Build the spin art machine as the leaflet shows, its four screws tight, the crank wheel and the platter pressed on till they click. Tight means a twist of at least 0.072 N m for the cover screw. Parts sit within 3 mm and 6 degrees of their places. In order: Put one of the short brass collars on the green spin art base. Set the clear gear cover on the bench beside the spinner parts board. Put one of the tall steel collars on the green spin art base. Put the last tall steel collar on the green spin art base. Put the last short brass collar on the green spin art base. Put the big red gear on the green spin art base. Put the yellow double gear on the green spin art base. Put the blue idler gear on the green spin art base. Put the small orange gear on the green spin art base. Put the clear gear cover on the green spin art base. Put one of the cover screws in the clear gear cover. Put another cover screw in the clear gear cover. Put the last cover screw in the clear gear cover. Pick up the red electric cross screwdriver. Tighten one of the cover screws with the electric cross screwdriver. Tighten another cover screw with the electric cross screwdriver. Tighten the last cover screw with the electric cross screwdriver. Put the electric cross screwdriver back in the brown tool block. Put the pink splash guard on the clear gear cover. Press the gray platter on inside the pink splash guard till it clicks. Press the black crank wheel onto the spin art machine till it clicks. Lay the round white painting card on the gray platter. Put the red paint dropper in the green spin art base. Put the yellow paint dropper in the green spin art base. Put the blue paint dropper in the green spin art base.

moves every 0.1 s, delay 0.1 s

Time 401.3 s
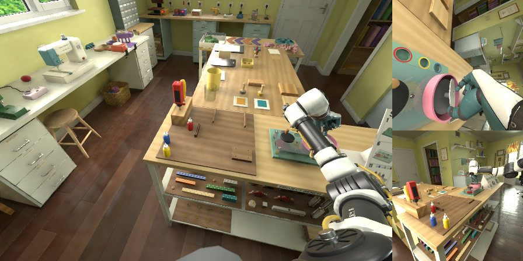C543 R635625373535587465572499569028t515511624i516565626m506543574r490540566l479539559e595597293 E477542

Ri500494500
Ri501494500
Ri501494500
Ri501494500
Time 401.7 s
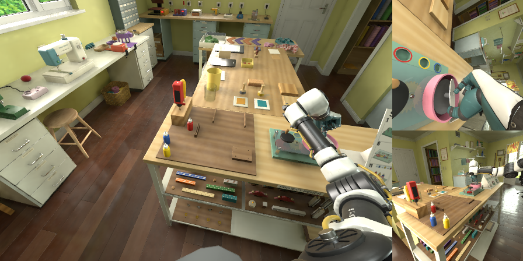C543 R635625373535587465572499569024t515511624i516558626m506543574r490540566l479539559e595597293 E477542

Ri501494499
Rt500508499i500495498m500500499
Rt500506500i500499500m499500500
Rt500504500i500500501m500500501
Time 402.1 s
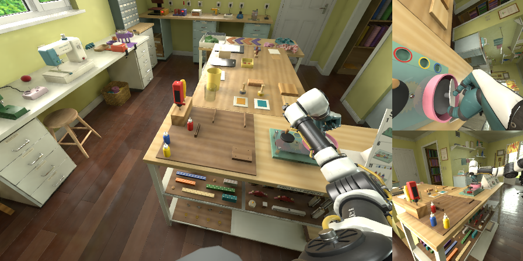C543 R635625373535587465572499569019t515513624i517551625m506543574r490540566l479539559e595597293 E477542

Rt500506500i500498499m500500499r500500499
Rt500509499i501493497m501500497r500500497l500500498
Ri501496498l501500497
Rt500513499i501496499m500500497r500500497
